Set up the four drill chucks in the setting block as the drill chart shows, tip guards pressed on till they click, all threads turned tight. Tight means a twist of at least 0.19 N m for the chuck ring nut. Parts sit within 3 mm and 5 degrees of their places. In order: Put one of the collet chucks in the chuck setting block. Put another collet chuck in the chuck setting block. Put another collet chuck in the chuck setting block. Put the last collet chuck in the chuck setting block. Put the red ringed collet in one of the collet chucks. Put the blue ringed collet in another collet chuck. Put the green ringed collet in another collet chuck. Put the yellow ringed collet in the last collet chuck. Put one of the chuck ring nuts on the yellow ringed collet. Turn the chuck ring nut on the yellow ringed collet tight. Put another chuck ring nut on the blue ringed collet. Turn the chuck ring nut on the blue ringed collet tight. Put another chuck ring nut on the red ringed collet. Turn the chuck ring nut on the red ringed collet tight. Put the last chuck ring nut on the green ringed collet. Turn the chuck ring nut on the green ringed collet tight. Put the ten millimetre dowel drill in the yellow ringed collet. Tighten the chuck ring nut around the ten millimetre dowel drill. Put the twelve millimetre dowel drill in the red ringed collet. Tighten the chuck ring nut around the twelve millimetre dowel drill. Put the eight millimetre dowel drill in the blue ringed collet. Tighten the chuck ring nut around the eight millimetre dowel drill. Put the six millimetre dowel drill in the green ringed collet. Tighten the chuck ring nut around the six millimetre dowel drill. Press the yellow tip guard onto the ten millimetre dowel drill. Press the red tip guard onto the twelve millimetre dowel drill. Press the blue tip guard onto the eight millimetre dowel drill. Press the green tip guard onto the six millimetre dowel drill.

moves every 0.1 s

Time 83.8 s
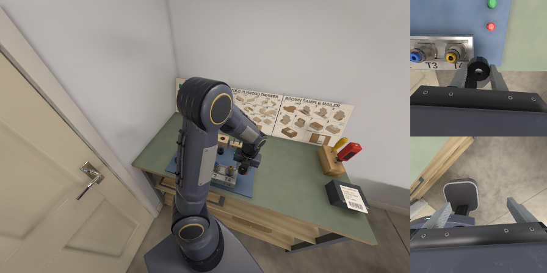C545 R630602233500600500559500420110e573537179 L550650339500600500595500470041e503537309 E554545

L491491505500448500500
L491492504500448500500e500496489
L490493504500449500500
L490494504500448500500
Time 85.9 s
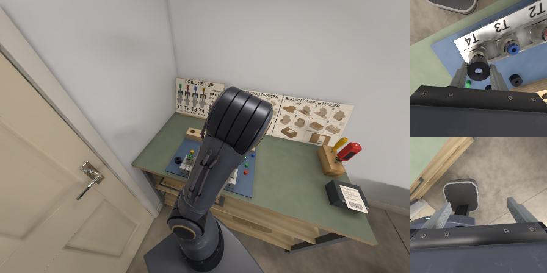C545 R630602233500600500559500420110e573537179 L537651346500600500431500572041e518536294 E554545

hold
L499501500
L499503500
L499505499
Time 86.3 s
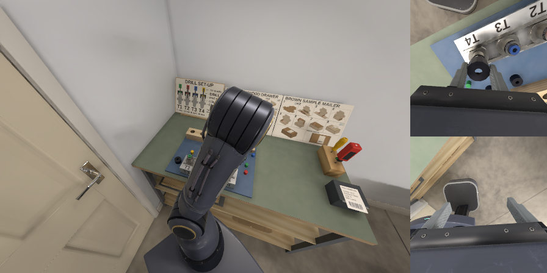C545 R630602233500600500559500420110e573537179 L537652346500600500431500573041e518537295 E554545

L499507499
L499507499
L499506499
L499505500
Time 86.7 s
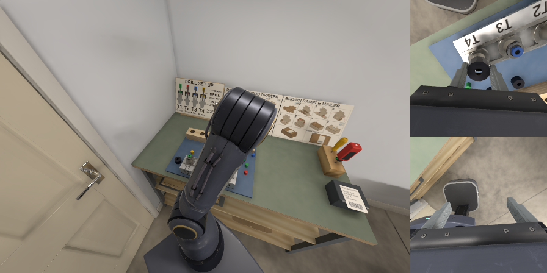C545 R630602233500600500559500420110e573537179 L537655346500600500431500573041e520538296 E554545

L499504500
L499503500
L499502499
hold
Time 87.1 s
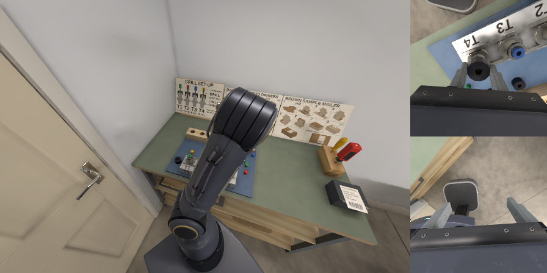C545 R630602233500600500559500420110e573537179 L537656346500600500431500573041e521538297 E554545

hold
L499501499500522500500
L499501499500545500500
L499501499500557500500
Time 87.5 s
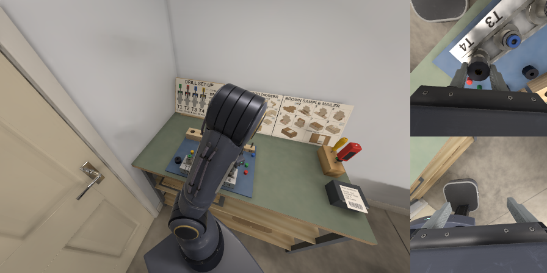C545 R630602233500600500559500420110e573537179 L537656346500600500465500594041e518537300 E554545

L499501499500558500500
L499501499500558500500
L499501499500558500500
L500501499500558500500
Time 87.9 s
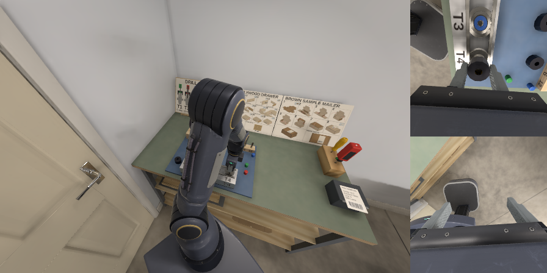C545 R630602233500600500559500420110e574537179 L537656346500600500545500589041e509537306 E554545

L500501499500559500500
L500501499500559500500
L500501499500559500500
L500501499500559500500
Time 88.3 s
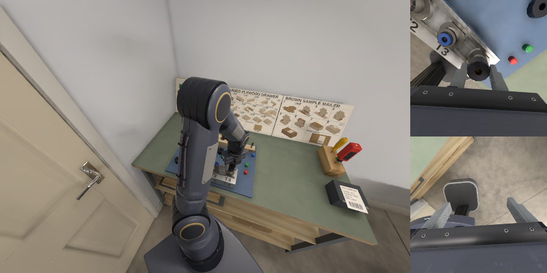C545 R630602233500600500559500420110e574537179 L538656346500600500593500537041e503537310 E554545

L500501499500558500500
L500501499500557500500
L500501499500558500500
L500501499500558500500
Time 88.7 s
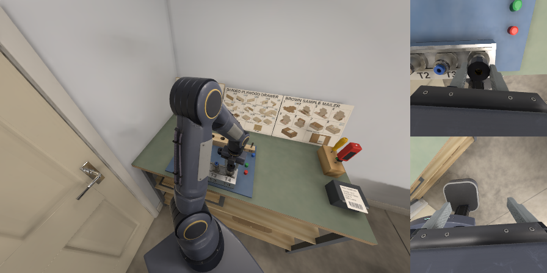C545 R630602233500600500559500420110e574537179 L538656346500600500590500457041e499538313 E554545

L500501499500558500500
L499501499500558500500
L499501499500559500500
L499501499500557500500
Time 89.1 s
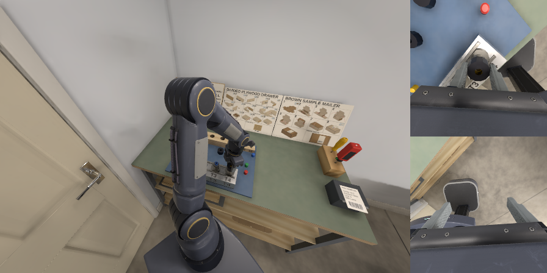C545 R630602233500600500559500420110e574537179 L538656346500600500519500402041e496539316 E554545

L499501499500557500500
L499501499500559500500
L499501499500559500500
L499501499500557500500
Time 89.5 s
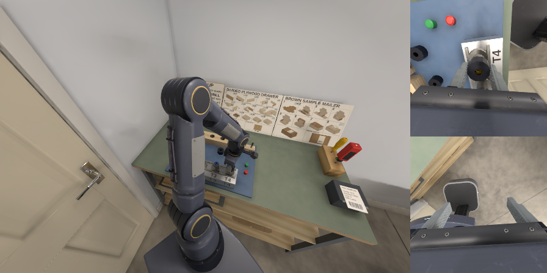C545 R630602233500600500559500420110e574537179 L538656346500600500441500420041e493540318 E554545

L499501499500557500500
L499501499500558500500
L499501499500559500500
L499501499500558500500
